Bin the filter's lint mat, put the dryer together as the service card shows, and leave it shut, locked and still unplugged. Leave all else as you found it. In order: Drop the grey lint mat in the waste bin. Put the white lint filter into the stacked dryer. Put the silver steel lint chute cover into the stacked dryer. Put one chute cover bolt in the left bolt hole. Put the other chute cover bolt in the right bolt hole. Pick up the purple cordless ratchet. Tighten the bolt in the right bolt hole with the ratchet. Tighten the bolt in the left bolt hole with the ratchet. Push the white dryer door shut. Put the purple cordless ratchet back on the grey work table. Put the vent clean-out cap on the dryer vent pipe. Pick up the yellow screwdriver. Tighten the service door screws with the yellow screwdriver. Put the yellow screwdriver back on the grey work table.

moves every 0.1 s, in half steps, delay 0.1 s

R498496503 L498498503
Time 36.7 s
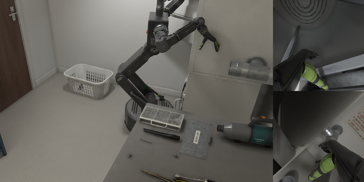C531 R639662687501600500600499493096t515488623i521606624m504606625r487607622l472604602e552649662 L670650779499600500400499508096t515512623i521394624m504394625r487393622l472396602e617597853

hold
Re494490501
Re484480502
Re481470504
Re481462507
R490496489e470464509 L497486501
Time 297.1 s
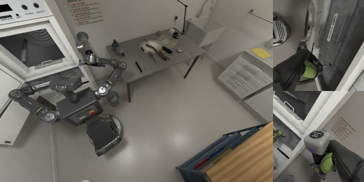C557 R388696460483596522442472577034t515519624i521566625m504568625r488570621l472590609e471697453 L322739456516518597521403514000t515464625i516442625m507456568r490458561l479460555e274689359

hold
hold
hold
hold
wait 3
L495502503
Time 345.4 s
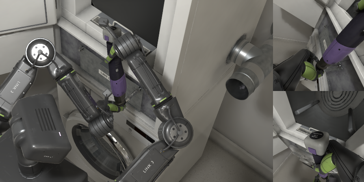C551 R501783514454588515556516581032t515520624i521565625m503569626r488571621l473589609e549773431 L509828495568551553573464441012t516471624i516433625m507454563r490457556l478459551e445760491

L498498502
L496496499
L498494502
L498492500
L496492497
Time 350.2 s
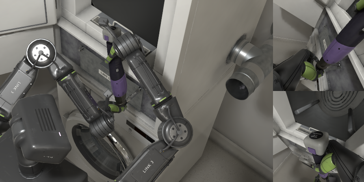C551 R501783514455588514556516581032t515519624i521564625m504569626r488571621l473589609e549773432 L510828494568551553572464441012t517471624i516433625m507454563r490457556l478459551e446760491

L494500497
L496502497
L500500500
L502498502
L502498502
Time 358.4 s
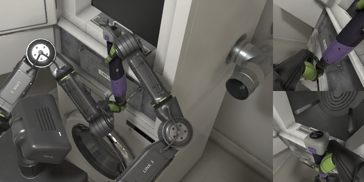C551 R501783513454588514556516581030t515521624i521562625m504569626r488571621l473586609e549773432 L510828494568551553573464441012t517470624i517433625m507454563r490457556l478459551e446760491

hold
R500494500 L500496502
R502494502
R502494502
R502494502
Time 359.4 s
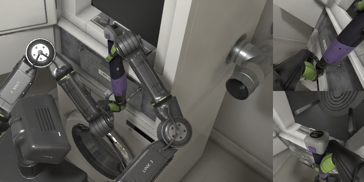C551 R502783515454588514556516581030t516521624i521562625m504569626r488571621l473586609e548773432 L509828495568551553573464441012t517470624i517433625m507454563r490457556l478459551e445760491

hold
hold
hold
hold
hold
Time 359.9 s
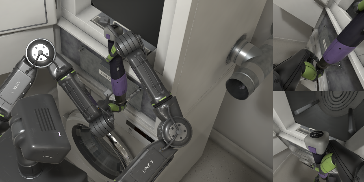C551 R502783515454588514556517581030t516521624i521562625m504569626r488571621l473586609e548773432 L510828495568551553573465441012t517470624i517433625m507454563r490457556l478459551e445760491

R502496498 L502498500
hold
hold
hold
Rt500534488i500495499m500481492l500499500
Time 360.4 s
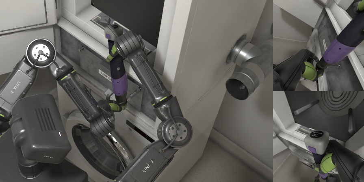C551 R502783515454588514556516581030t516521624i521562625m504569626r488571621l473586609e548773432 L510828495568551553573464441012t518470624i517433625m507454563r490457556l478459551e446760491

L498498500
L500498500
hold
L498496500
R498494498 L498496502
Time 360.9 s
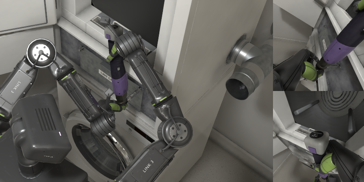C551 R502783515454588515556516581030t515521624i521562625m503569626r488571621l473585609e549773432 L511828495568551553573464441012t518470624i517433625m507454563r490457556l478459551e446761491

hold
L500496500
R498494498
R500494498
L498496502
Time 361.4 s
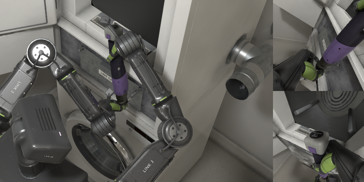C551 R503783515454588515556516581030t515521624i521562625m503569626r488571621l473585609e548773432 L511828496568551553573464441012t517470624i517433625m507454563r490457556l478459551e446761491

R500494498 L498496502
hold
R498494498 L500496500
hold
L498496502
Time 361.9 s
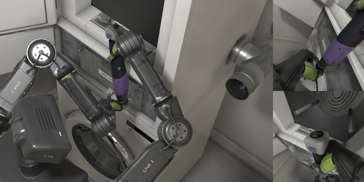C551 R503783515454588515556516581030t515521624i521562625m503569626r488571621l473585609e548773432 L511828496568551553573464441012t517471624i517433625m507454563r490457556l478459551e446761491

hold
hold
L500496502
hold
hold
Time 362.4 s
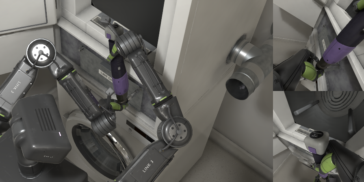C551 R503783515454588515556516581030t515521624i521562625m503569626r488571621l473585609e548773432 L511828496568551553572464441012t517471624i517433625m507454563r490457556l478459551e445761491

hold
hold
hold
hold
hold
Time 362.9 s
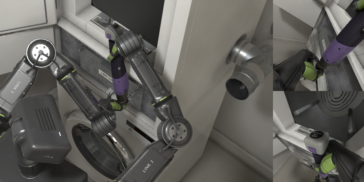C551 R503783515454588515556516581030t515521624i521562625m503569626r488571621l473585609e548773432 L511828496568551553572464441012t517471624i517433625m507454563r490457556l478459551e445761492

R500494498
R502494500
R502494502
R502494502
hold
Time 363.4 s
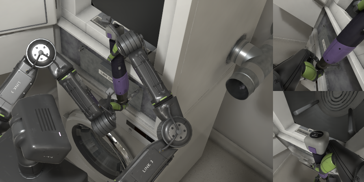C551 R503783516454588514556516581030t515521624i521562625m503569626r488571621l473585609e548773433 L511828496568551553572464441012t517470624i517433625m507454563r490457556l478459551e445761492

Ri499496499m501480491l500499500
hold
hold
L502498500
hold
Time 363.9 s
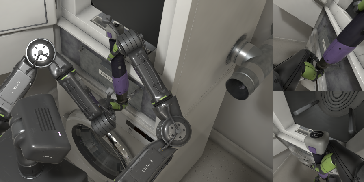C551 R503783516454587514556517581030t515521624i521562625m503569626r488571621l473584609e548773433 L511828496568551553573464441012t517470624i517433625m507454563r490457556l478459551e445761492

hold
hold
Lt505470488
hold
hold
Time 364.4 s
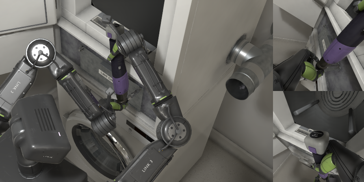C551 R503783516454587514556517581030t515521624i521562625m503569626r488571621l473584609e548773433 L511828496568551553573464441012t517470624i517433625m507454563r490457556l478459551e445761492

hold
hold
hold
hold
hold
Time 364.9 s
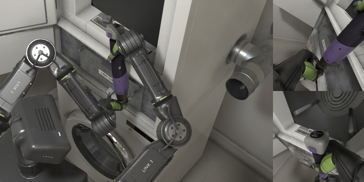C551 R503783516454587514556517581030t515521624i521562625m503569626r488571621l473584609e548773432 L511828496568551553573464441012t517470624i516433625m507454563r490457556l478459551e445761492

hold
hold
hold
hold
hold
